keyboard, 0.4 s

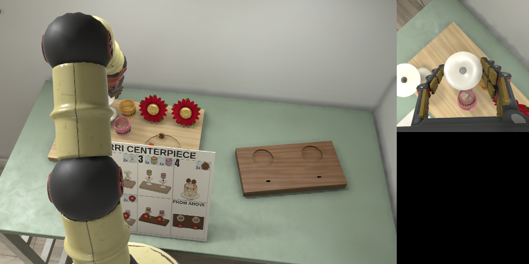R -303 995 858, -30 90 32, 74 0 68, 80. Base. Camera 1135, 2 81 59, 100 -2 0

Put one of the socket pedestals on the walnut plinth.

> d5 r67 e4 x19
